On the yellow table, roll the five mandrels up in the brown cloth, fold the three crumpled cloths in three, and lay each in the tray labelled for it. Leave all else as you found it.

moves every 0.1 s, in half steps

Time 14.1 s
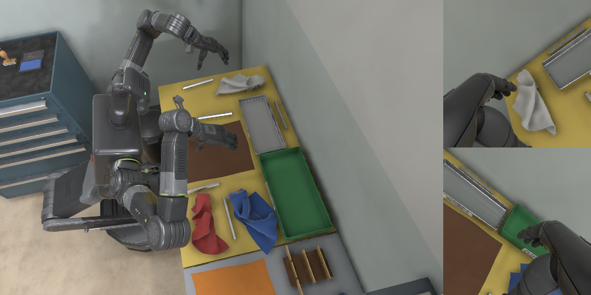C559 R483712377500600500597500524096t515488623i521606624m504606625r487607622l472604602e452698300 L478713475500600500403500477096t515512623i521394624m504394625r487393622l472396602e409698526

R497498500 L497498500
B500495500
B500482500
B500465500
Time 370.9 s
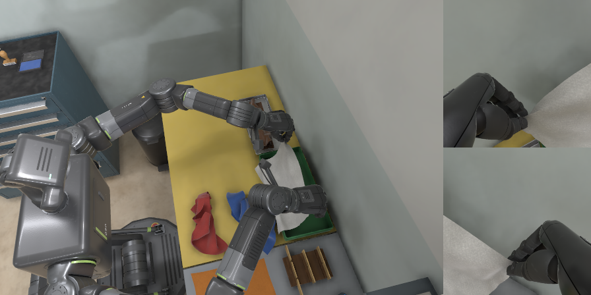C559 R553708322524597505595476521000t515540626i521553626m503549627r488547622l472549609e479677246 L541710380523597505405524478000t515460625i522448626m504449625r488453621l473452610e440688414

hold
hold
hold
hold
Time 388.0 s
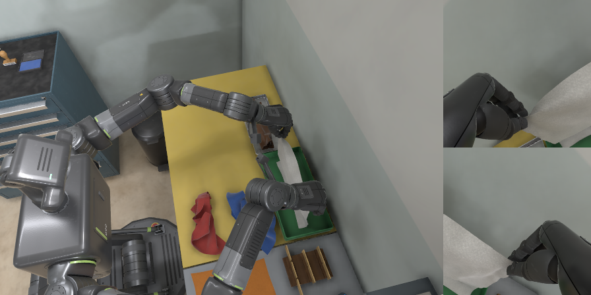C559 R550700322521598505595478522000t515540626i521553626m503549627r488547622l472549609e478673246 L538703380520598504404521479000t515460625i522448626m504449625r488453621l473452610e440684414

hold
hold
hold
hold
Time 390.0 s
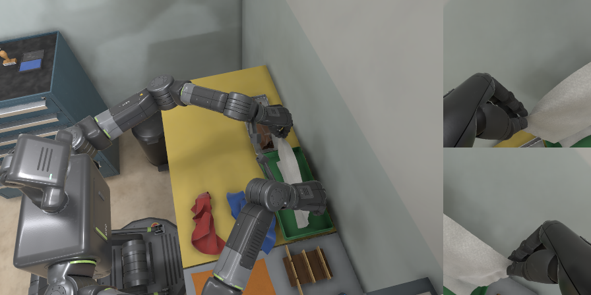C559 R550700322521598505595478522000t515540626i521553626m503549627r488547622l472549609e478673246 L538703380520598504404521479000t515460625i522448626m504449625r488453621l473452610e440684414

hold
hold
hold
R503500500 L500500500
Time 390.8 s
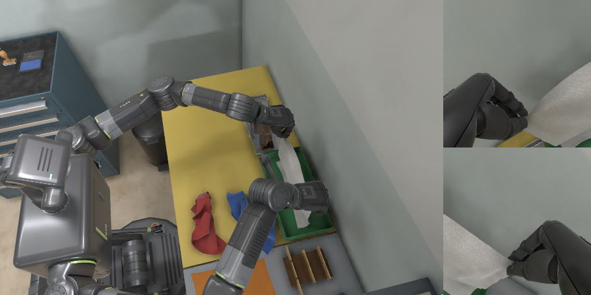C559 R553702322521598505595478521000t515540626i521553626m503549627r488547622l472549609e478674247 L540704380521598505405521479000t515460625i522448626m504449625r488453621l473452610e441684413

R520510506500500497500 L521512504
R523514506501500496500 L523514503501500496500
R524516504501500496500 L523516506500500494500
R525516506501500496500 L524516507
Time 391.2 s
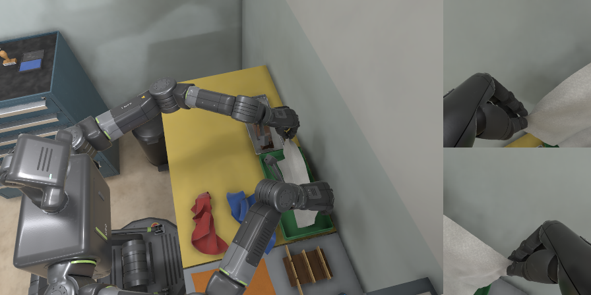C559 R557705323523597506595476521000t515540626i521553626m503549627r488547622l472549609e479675249 L545707381523597505405524479000t515460625i522448626m504449625r488453621l473452610e442686411

R524516507501500496500 L524516507501500496500
R524518507501500496500 L525516506501500496500
R525518506500500494500 L525518506501500493500
R528518506500500494500 L527520507
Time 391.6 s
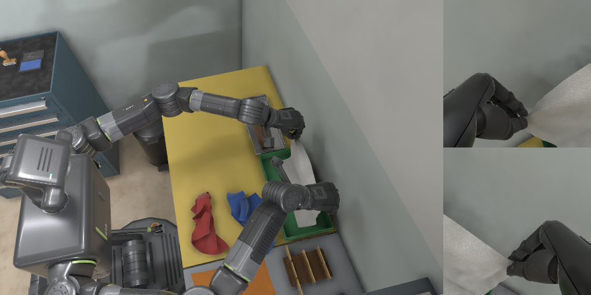C559 R562708325525597506594474521000t515540626i521553626m503549627r488547622l472549609e480678253 L549710382525597506406526479000t515460625i522448626m504449625r488453621l473452610e444688408

R528520506500500494500 L528520506500500494500
R527522507501500496500 L528520506501500496500
R523520506503500494500 L523520506503500494500
R517520503 L516520504
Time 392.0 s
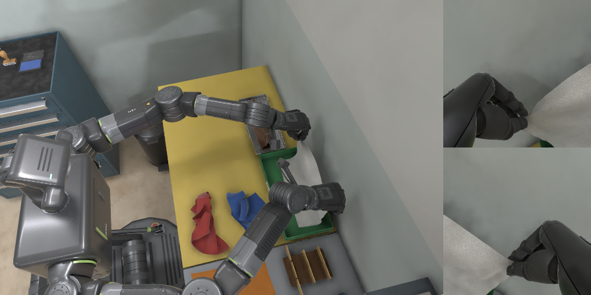C559 R568712326528596506593472521000t515540626i521553626m503549627r488547622l472549609e480681257 L555714384528596506406529479000t515460625i522448626m504449625r488453621l473452610e446690405

R510520501 L508520503
R499520501 L500520500
R493520499 L492522497
R484522496499500501500 L483522497499500501500
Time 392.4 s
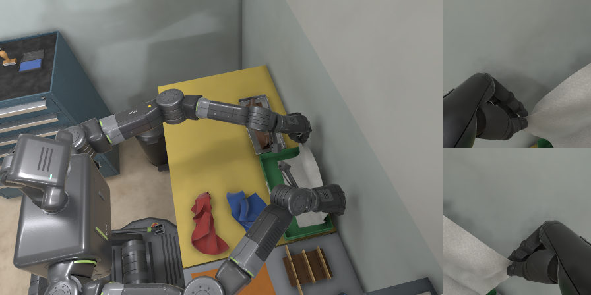C559 R570717326529595507593470521000t515540626i521553626m503549627r488547622l472549609e481683257 L557719384529595507407530480000t515460625i522448626m504449625r488453621l473452610e446693404

R477522494 L479522496
R472522494499500504500 L473520496499500504500
R470522493500500506500 L470522493500500506500e490506515
R470520493499500507500 L469522491499500507500
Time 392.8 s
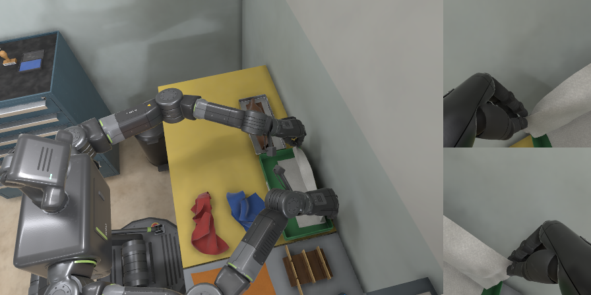C559 R566721326527596506594472521000t515540626i521553626m503549627r488547622l472549609e481685253 L553723383528596506406528479000t515460625i522448626m504449625r488453621l473452610e444695408

R469522491499500507500 L469522491499500507500
R470520493 L470522493497500506500
R472522494499500504500 L473520496499500504500
R473520493497500506500 L475520494499500504500
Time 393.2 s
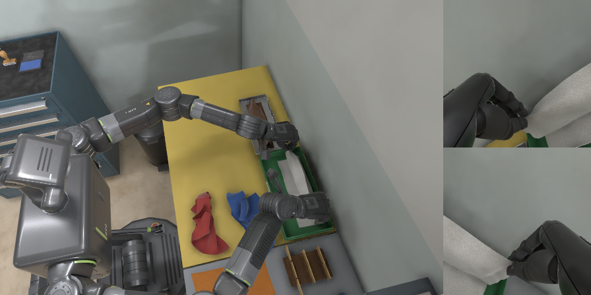C559 R560726324524597506595476521000t515540626i521553626m503549627r488547622l472549609e480686250 L547729382524597505405524479000t515460625i522448626m504449625r488453621l473452610e442697411

R473522493499500507500 L473520493499500507500
R475520494500500506500 L475522494499500507500
R476520493500500506500 L475520494499500507500
R476520493499500507500 L476520493
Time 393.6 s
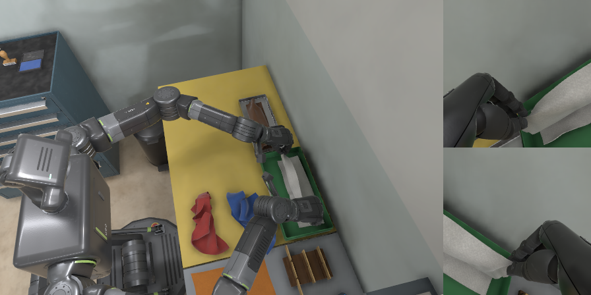C559 R556730323520598505595479521000t515540626i521553626m503549627r488547622l472549609e480687247 L543733381520598504405521479000t515460625i522448626m504449625r488453621l473452610e440699413

R475520494499500507500 L475520494499500507500
R473518496497500506500 L475520494
R477516494499500504500 L476516496499500507500
R479516493499500504500 L479514493
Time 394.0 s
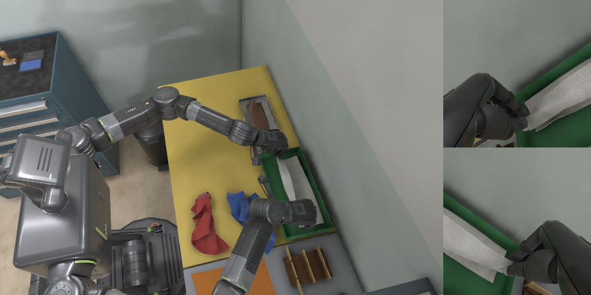C559 R551735322516599504596484522000t515540626i521553626m503549627r488547622l472549609e480688245 L538737380516599504404516479000t515460625i522448626m504449625r488453621l473452610e439701415

R483514494500500506500 L482512496499500504500
R483510497 L484510496
R487506498500500503500 L489508500500500503500
L493502499
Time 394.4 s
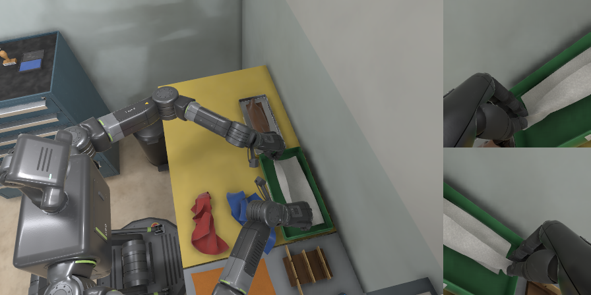C559 R548737321513599504597486522000t515540626i521553626m503549627r488547622l472549609e480689244 L535740379514599503403515478000t515460625i522448626m504449625r488453621l473452610e438702416

hold
R499498499
hold
L499498499
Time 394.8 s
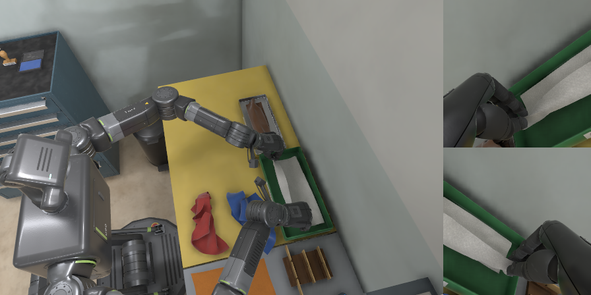C559 R547738321513599503597486522000t515540626i521553626m503549627r488547622l472549609e480689243 L535740379513599503403514479000t515460625i522448626m504449625r488453621l473452610e438702416

hold
hold
L499498499
hold
hold
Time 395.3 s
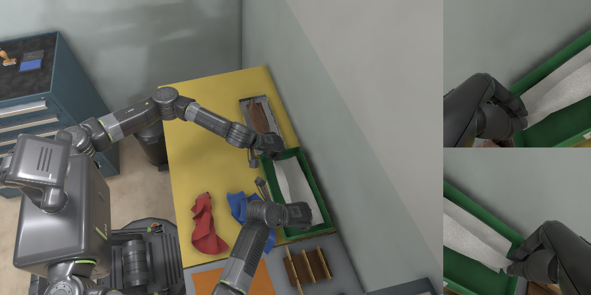C559 R548738321513599503597486522000t515540626i521553626m503549627r488547622l472549609e480689243 L535740379513599503403514479000t515460625i522448626m504449625r488453621l473452610e438702416

hold
hold
hold
hold
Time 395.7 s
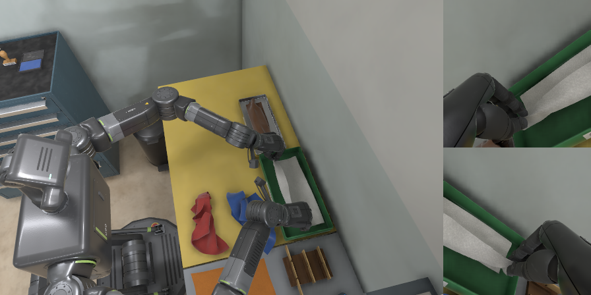C559 R548738321513599503597486522000t515540626i521553626m503549627r488547622l472549609e480689243 L535740379513599503403514479000t515460625i522448626m504449625r488453621l473452610e438702416

hold
hold
hold
hold
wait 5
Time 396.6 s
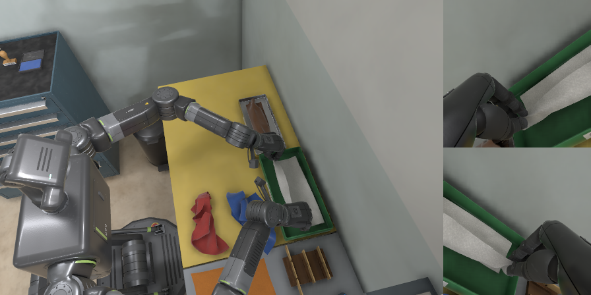C559 R548738321513599503597486522000t515540626i521553626m503549627r488547622l472549609e480689243 L535740379513599503403514479000t515460625i522448626m504449625r488453621l473452610e438702416

hold
hold
hold
hold
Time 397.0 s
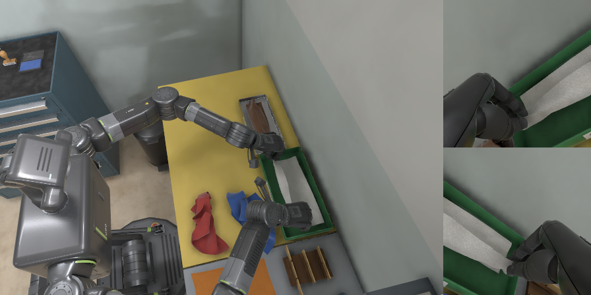C559 R548738321513599503597486522000t515540626i521553626m503549627r488547622l472549609e480689243 L535740379513599503403514479000t515460625i522448626m504449625r488453621l473452610e438702416

hold
hold
hold
hold
